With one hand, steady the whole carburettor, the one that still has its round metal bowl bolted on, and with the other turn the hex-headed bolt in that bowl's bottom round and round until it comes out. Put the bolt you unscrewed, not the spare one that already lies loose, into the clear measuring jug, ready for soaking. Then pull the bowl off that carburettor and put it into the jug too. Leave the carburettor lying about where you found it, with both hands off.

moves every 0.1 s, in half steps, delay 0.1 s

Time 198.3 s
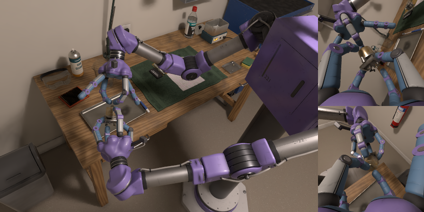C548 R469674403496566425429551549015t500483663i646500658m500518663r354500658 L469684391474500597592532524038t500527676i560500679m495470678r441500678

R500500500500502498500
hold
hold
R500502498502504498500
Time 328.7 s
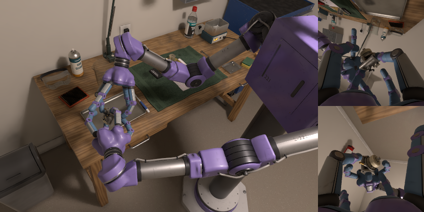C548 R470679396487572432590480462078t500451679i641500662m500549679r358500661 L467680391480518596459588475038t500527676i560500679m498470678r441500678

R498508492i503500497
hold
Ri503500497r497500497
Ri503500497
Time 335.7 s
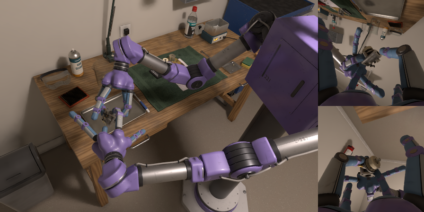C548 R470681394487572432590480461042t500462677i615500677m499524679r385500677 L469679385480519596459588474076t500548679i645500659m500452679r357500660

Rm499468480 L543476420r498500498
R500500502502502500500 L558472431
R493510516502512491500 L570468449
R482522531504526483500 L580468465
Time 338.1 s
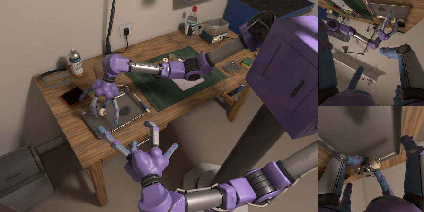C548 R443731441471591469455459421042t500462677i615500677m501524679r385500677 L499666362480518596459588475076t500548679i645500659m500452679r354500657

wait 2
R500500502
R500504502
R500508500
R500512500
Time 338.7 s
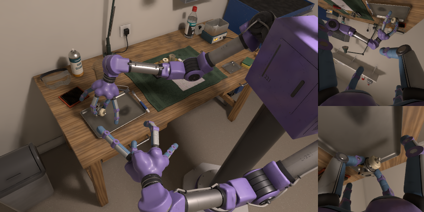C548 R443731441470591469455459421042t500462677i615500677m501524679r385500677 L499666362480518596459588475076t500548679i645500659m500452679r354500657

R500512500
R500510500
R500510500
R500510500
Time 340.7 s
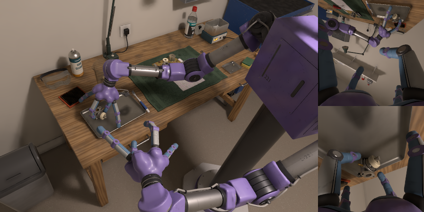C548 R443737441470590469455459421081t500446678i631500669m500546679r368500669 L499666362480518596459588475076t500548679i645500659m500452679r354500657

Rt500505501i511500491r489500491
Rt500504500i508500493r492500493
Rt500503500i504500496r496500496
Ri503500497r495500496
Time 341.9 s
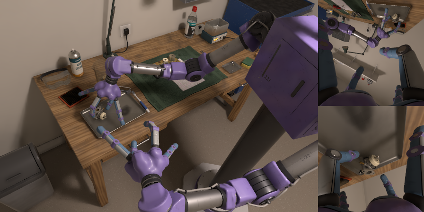C548 R446733443470590470455459421100t500440679i640500663m500560679r354500657 L499666362480518596459588475076t500548679i645500659m500452679r354500657

R522436517
R521422520
R518418516
R513422513
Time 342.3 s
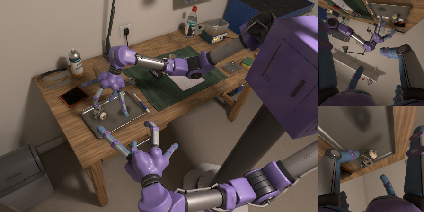C548 R451719446470590470455458421100t500440679i640500663m500560679r354500657 L499666362480518596459588475076t500548679i645500659m500452679r354500657

R511430512
R507442511
R504456507
R503470503
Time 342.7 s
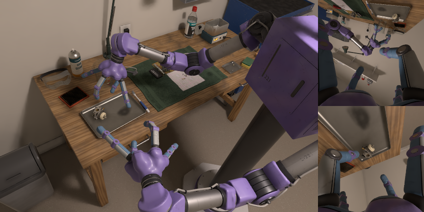C548 R453705449470590470455458421100t500440679i640500663m500560679r354500657 L499666362480518596459588475076t500548679i645500659m500452679r354500657

R503480503
R502488502
hold
R500500500
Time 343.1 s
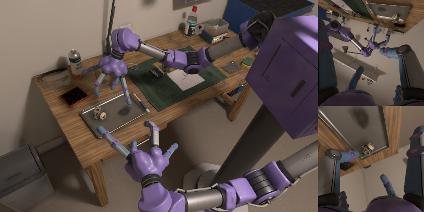C548 R453701449470590469455459421100t500440679i640500663m500560679r354500657 L499666362480518596459588475076t500548679i645500659m500452679r354500657

hold
hold
hold
hold
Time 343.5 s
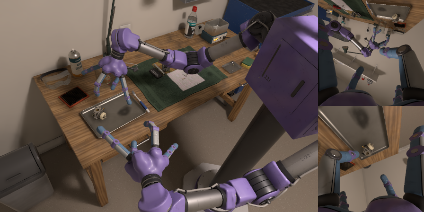C548 R453702449470591469455459421100t500440679i640500663m500560679r354500657 L499666362480518596459588475076t500548679i645500659m500452679r354500657

hold
hold
hold
hold
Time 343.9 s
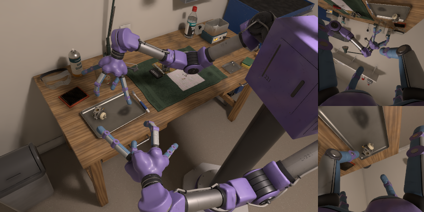C548 R453702449470591469455459421100t500440679i640500663m500560679r354500657 L499666362480518596459588475076t500548679i645500659m500452679r354500657

done
